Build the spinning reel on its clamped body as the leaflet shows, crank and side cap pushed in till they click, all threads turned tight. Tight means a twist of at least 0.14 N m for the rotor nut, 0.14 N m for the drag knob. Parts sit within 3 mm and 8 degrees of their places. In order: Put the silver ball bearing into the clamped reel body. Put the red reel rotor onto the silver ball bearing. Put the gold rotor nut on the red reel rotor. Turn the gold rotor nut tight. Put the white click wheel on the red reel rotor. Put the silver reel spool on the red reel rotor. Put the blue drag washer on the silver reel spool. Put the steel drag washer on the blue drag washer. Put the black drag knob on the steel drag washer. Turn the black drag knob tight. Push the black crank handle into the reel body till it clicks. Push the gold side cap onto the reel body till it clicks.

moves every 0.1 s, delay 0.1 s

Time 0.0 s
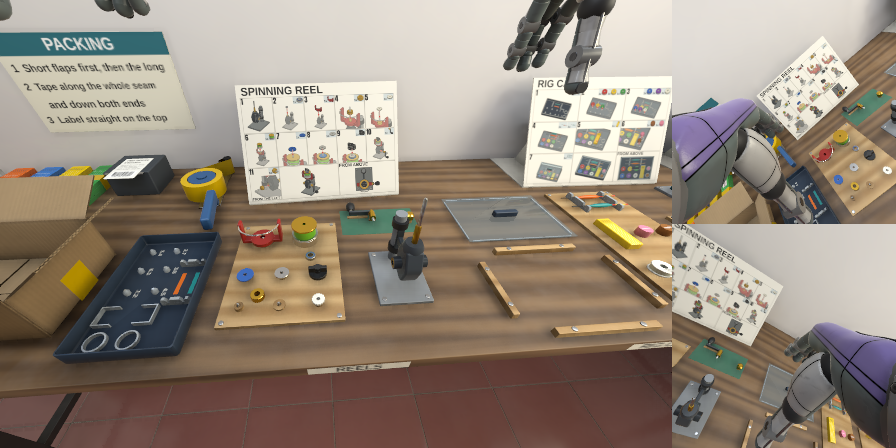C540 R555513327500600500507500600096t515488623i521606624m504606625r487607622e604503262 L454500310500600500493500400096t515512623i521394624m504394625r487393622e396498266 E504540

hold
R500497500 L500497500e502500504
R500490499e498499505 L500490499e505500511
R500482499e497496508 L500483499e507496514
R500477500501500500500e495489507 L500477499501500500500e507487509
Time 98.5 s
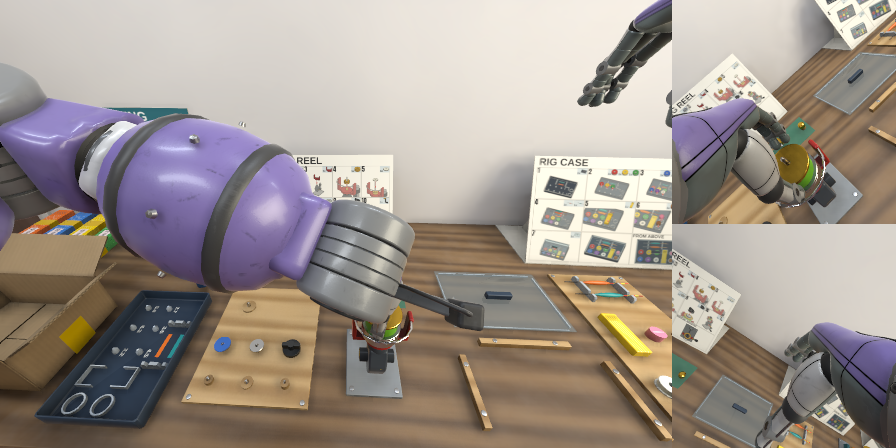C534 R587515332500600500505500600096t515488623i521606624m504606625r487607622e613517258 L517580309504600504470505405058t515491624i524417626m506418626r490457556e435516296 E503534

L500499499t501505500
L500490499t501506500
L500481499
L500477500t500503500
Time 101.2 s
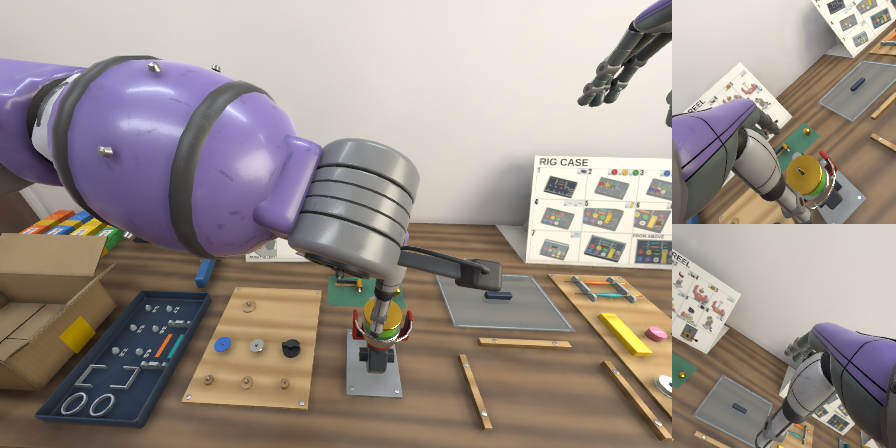C534 R587515332500600500505500600096t515488623i521606624m504606625r487607622e613517258 L516570309504600504470505405068t515510624i515397625m506456575r490460566e432511294 E503534

L477498504t500496501i500504501
L476499504i500504501
L475499504t500493502i500509502m500500497r500500498
L475500505499499501500t500497500i500504500m500500499r499500500
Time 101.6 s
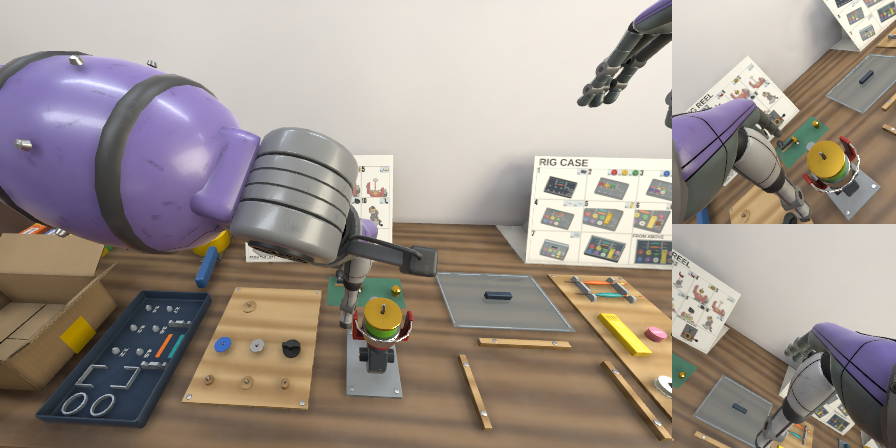C534 R587516332500600500505500600096t515488623i521606624m504606625r487607622e613517258 L506569311504600503470504405063t515506625i515402626m506456575r490460566e421511290 E503534

L474502505t500496499i500503499r500500501
L473505505t500495499i500500499m500500502r500500501
L471508505t500498499i500503499m500500501e473508484
L468514505499500501500t500497500i500505497e472509482
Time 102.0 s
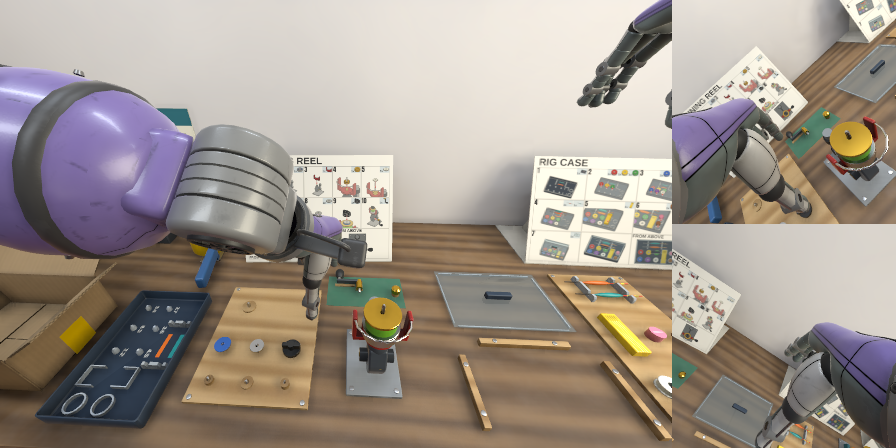C534 R587516332500600500505500600096t515488623i521606624m504606625r487607622e613517258 L495570313503600503471503404054t515500625i515407625m506456574r490460566e410515285 E503534

L465520507t500497498i500505496
L462528508t500496497i500505493
L456536508499500501500t500496495i500504492
L455538508t500495493i500504492
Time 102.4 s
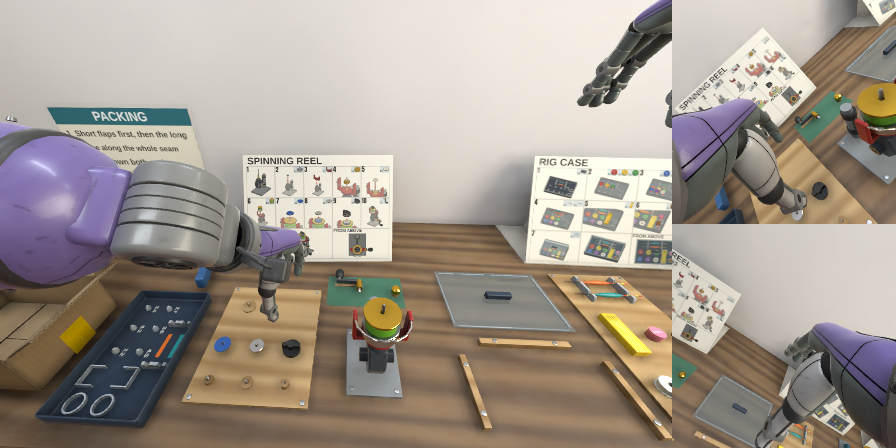C534 R587516332500600500505500600096t515488623i521606624m504606625r487607622e613517258 L479579315502600502471502404046t515496623i515414621m506456574r490460566e397522276 E503534

L456538508t500494490i500504492e474520469
L455539508500500501500t500494491i501504493
L454539508t500495492i501505495
L456539508499500501500t500495494
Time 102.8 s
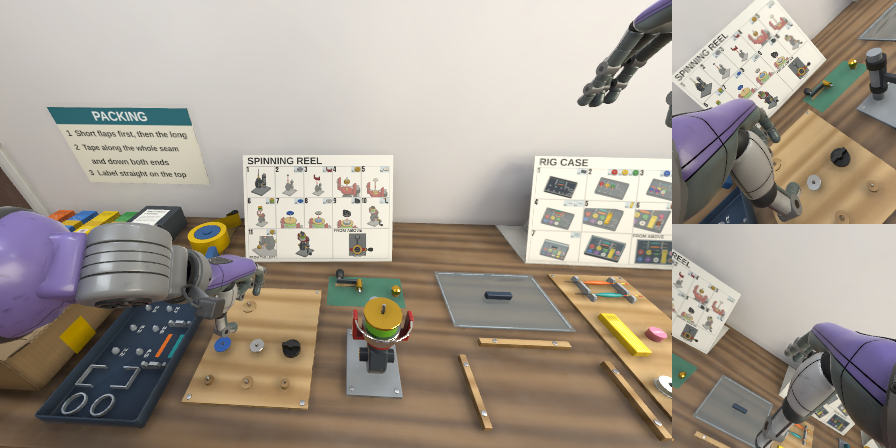C534 R587515332500600500505500600096t515488623i521606624m504606625r487607622e613517258 L459596319501600501470501405036t516489613i516420611m506456574r490460566e385531263 E503534

L461539507t500496496i500503499
L474535505t500498499i499499500
L489527502t500498499i500503499m500500499r500500499
L498515500i500501499m501500500r500500501
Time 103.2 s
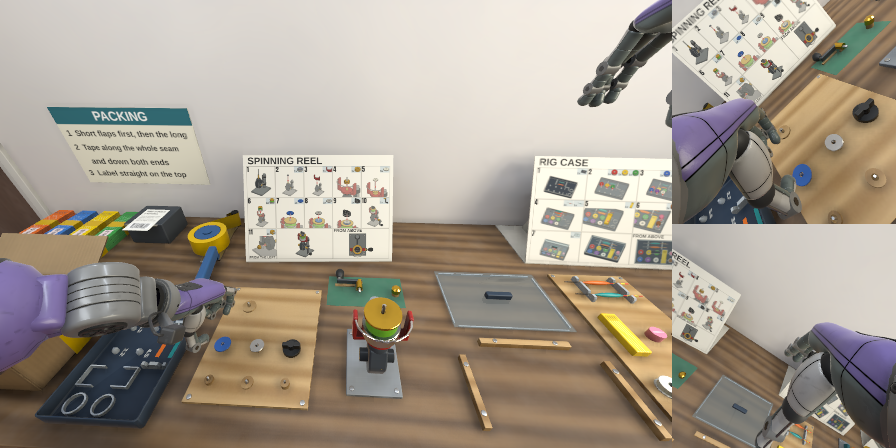C534 R587515332500600500505500600096t515488623i521606624m504606625r487607622e613517258 L443613322500600499470499405029t516484607i516423608m506456574r490460566e381538254 E503534

L500505500r500500501
Lm500500501
hold
L500501500t501500500r500500499
L500508500
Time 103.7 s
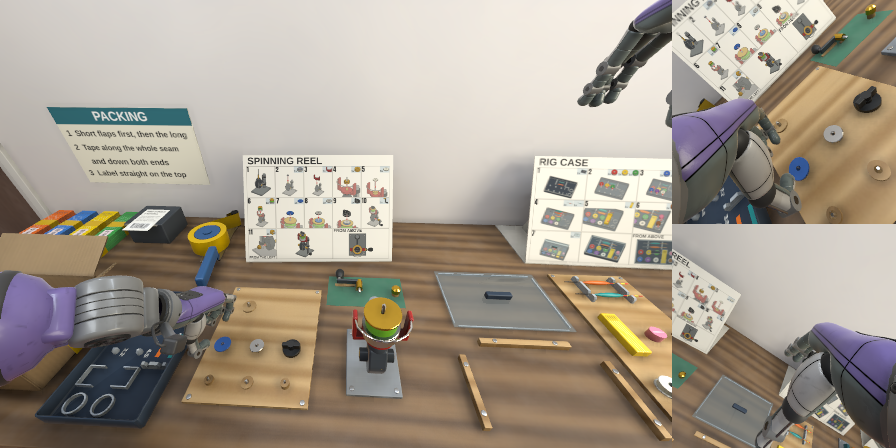C534 R587515332500600500505500600096t515488623i521606624m504606625r487607622e613517258 L443617322500600500470500405027t516482607i516424607m506456575r490460567e381539255 E503534

L500515501e503503506
L500519501e504503508
L500519500
L500515500
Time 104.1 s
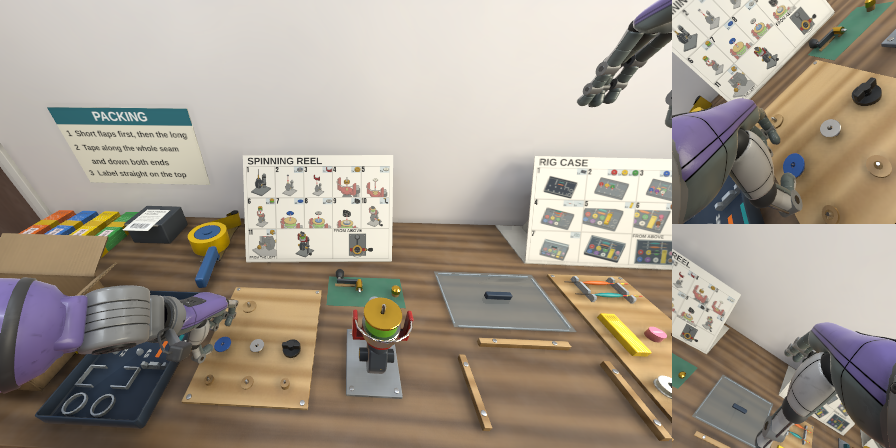C534 R587516332500600500505500600096t515488623i521606624m504606625r487607622e613517258 L443623322500600500470500405027t516482607i516424607m506456575r490460566e382541258 E503534

L500509500
L500505500
hold
hold
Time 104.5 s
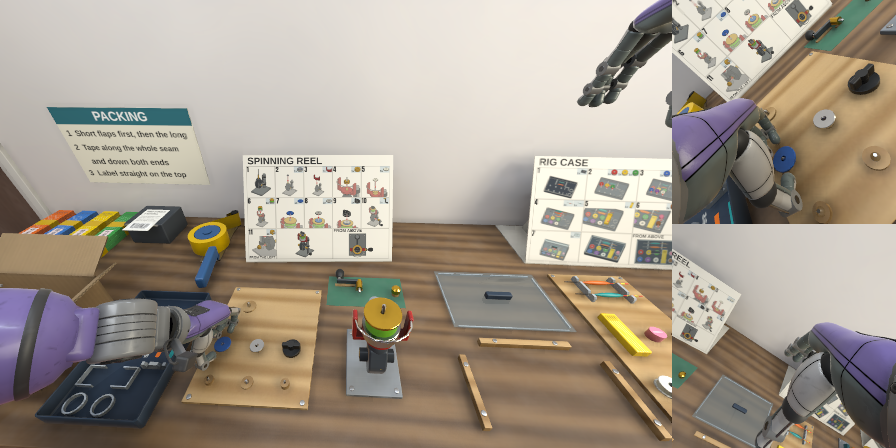C534 R587515332500600500505500600096t515488623i521606624m504606625r487607622e613517258 L443627322500600500470500405027t516482607i516424607m506456575r490460566e383542259 E503534

Lt500497500i500502501
Lt501491500i501508501
Lt501491500i501507501
Lt500498499i500502499m500500498r500500499
Lt499504500i500502500m500500499r500500501
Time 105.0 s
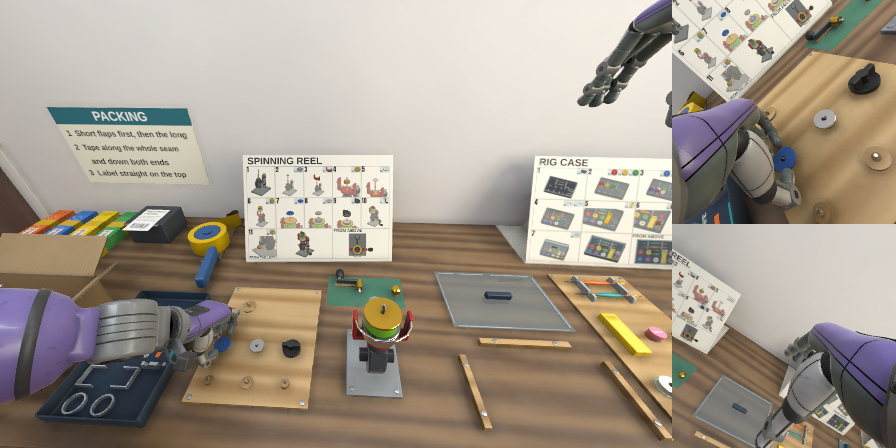C534 R587515332500600500505500600096t515488623i521606624m504606625r487607622e613517258 L443627322500600500470500405017t517476607i517430608m506456575r490460566e383542259 E503534

Lt499506500
Lt500502499i501505499m500500499r500500499
Lt500498500i500502500m500500501r500500499
Lt501495500i501504500r500500499
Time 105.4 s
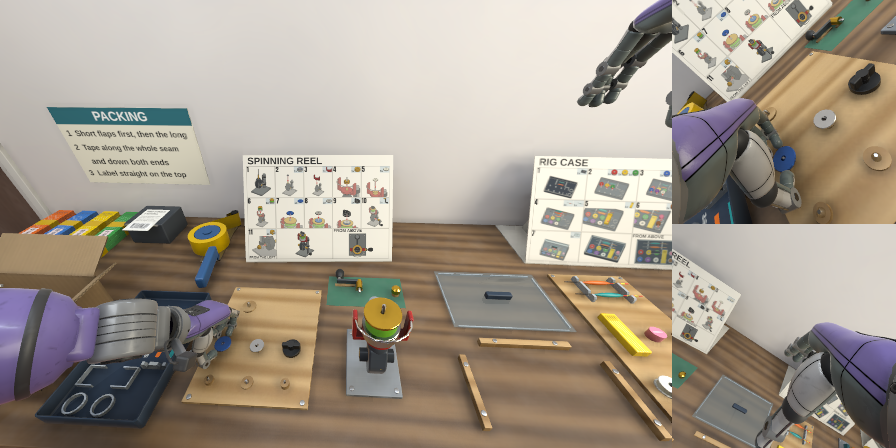C534 R587515332500600500505500600096t515488623i521606624m504606625r487607622e613517258 L443627322500600500470500405020t516479607i517432608m506456573r490460566e383542259 E503534

Lr500500501
Lt501495500i500502500
Lt500499499i500502499
Lt500498498i500503498m500500497r500500497
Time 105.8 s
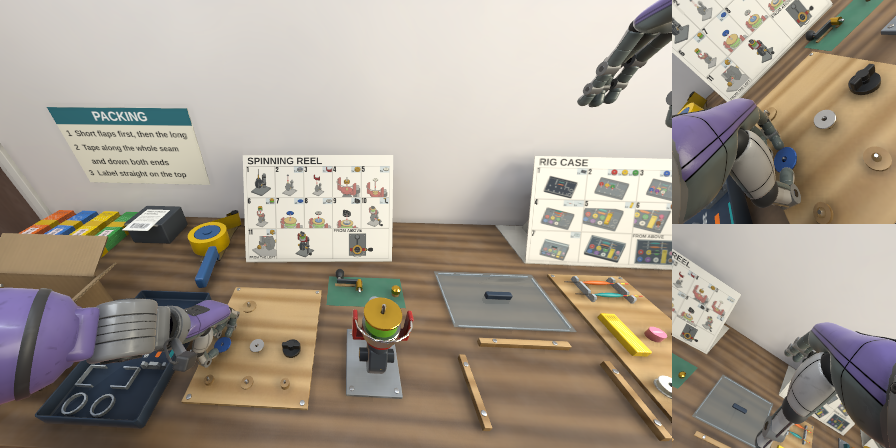C534 R587515332500600500505500600096t515488623i521606624m504606625r487607622e613517258 L443627322500600500470500405016t517476607i518434608m506456574r490460566e383542259 E503534

hold
Lt500497499i501504498m500500497
Lm500500497r500500497
hold
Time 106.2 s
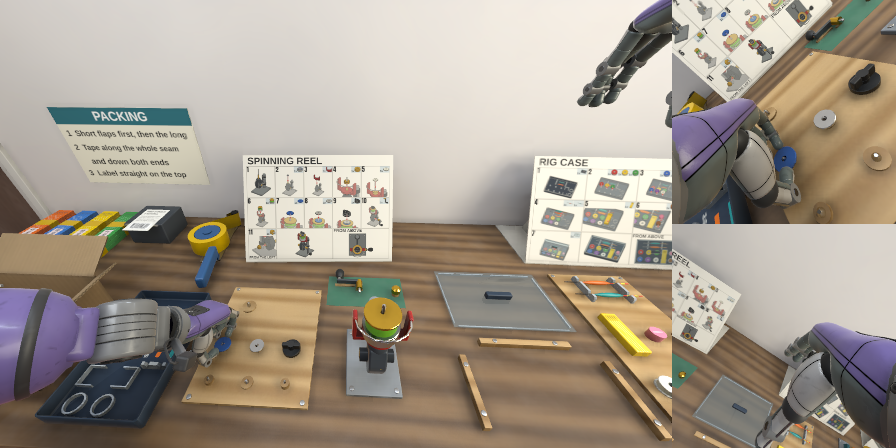C534 R587515332500600500505500600096t515488623i521606624m504606625r487607622e613517258 L443627322500600500470500405016t517475606i517434608m506456571r490460563e383542259 E503534

L500499500m500500497r500500497
L500493500
L501485500m500500497r500499498
L507474499
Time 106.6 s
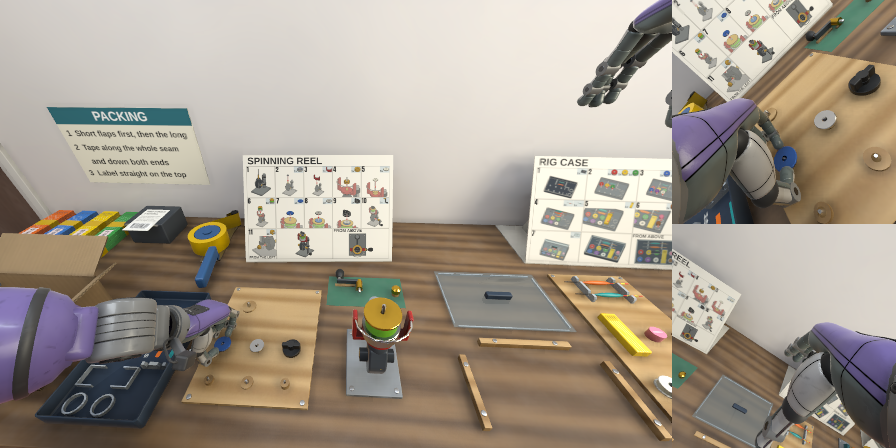C534 R587515332500600500505500600096t515488623i521606624m504606625r487607622e613517258 L443625322500600500470500405015t518475607i518434608m506456568r490460560e383541258 E503534

L514465497
L523460496
L530457495e506485512
L533457494e508482516
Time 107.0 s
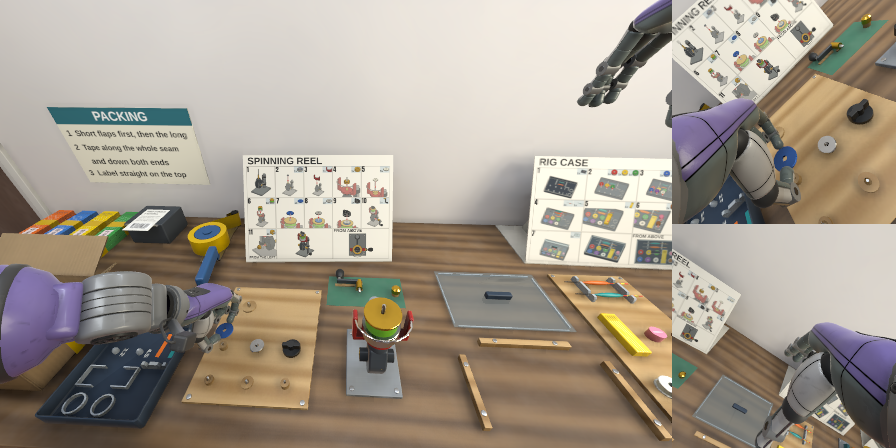C534 R587515332500600500505500600096t515488623i521606624m504606625r487607622e613517258 L448611321500600500470500404015t518475607i518434608m506456566r490459559e382538258 E503534

L533457494e510480518
L533456494
L533457494
L538460493
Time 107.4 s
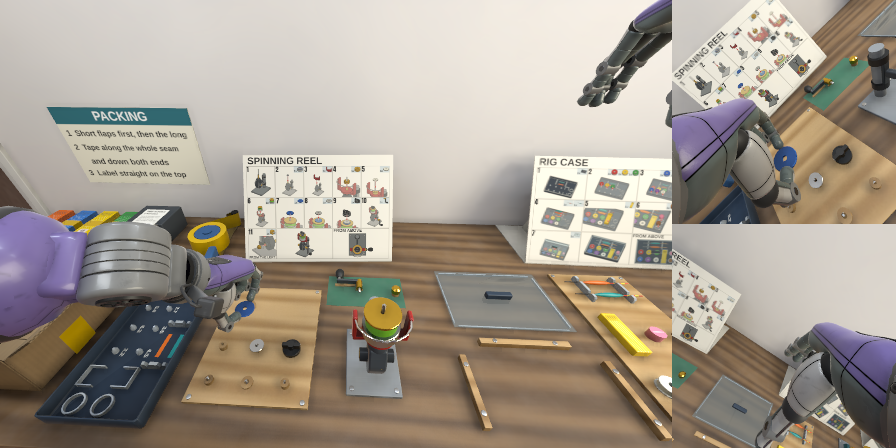C534 R587515332500600500505500600096t515488623i521606624m504606625r487607622e613517258 L463592318500600500471500404015t518475607i518434608m506456566r490459559e387529265 E503534

L542465493
L547474492e535475532
L550483491e543477533
L553492491e549485534
